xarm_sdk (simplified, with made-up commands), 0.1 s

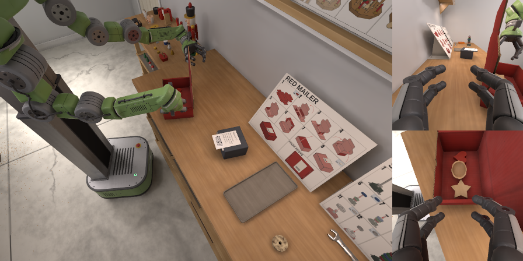R 517 -92 111, -1 53 -85, 100 2 0, 56, tips 19 -36 146, 18 36 147, -18 36 146, -18 -35 146. L 665 224 141, 39 -91 -14, -92 -39 0, 46, tips 19 31 147, 18 -31 146, -18 -31 147, -18 31 146. Base. Camera 601 -758 870, 1 57 -82, 100 -8 -4
right.set_servo_cartesian([517.5, -91.7, 110.6, -179.9, -32.2, 91.0])
right.set_gripper_position(378)
right.move_thumb(18.6, -36.2, 146.3)
right.move_index(18.4, 35.9, 146.7)
right.move_middle(-18.4, 35.5, 146.4)
right.move_ring(-18.4, -35.4, 146.5)
left.set_servo_cartesian([664.8, 223.8, 141.5, -179.4, -82.1, -67.5])
left.set_gripper_position(311)
left.move_thumb(18.6, 31.5, 146.7)
left.move_index(18.4, -30.6, 146.5)
left.move_middle(-18.4, -31.0, 146.6)
left.move_ring(-18.4, 31.0, 146.3)
base.move(0.0, 0.0, 0.0)

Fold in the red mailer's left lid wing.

right.set_servo_cartesian([518.1, -91.0, 110.0, -180.0, -31.9, 91.1])
right.set_gripper_position(377)
right.move_thumb(18.6, -35.7, 146.3)
right.move_index(18.4, 36.0, 146.8)
right.move_middle(-18.4, 35.8, 146.4)
right.move_ring(-18.4, -35.7, 146.5)
left.set_servo_cartesian([665.8, 223.9, 141.3, -179.3, -82.2, -67.6])
left.move_index(18.4, -30.4, 146.4)
left.move_middle(-18.4, -31.3, 146.5)
left.move_ring(-18.4, 31.7, 146.2)
base.move(0.1, -0.2, 0.0)
